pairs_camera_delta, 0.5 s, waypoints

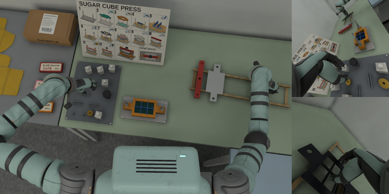R 578 -36 1268, 0 29 96, 98 18 -6, 39, tips 13 12 104, 17 63 105, 3 64 105. L -252 -30 1151, 0 29 96, -84 52 -16, 24, tips 13 -21 104, 19 -58 105, 5 -57 105. Base. Camera 1234, 0 -29 -96

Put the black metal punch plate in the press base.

R: position x=-37 y=-15 z=-63 rotation rx=+0.0 ry=-1.9 rz=-5.1 grip=-15 thumb thumb_x=+1 thumb_y=+19 thumb_z=-3 index index_x=+0 index_y=-12 index_z=-2 middle middle_x=+0 middle_y=-8 middle_z=-2 | L: position x=+0 y=+0 z=+0 grip=+1 thumb thumb_x=+0 thumb_y=+1 thumb_z=+0 index index_x=+0 index_y=+1 index_z=+0 middle middle_x=+0 middle_y=+0 middle_z=+0 | base forward=+0 left=+0 turn_left=+0.0
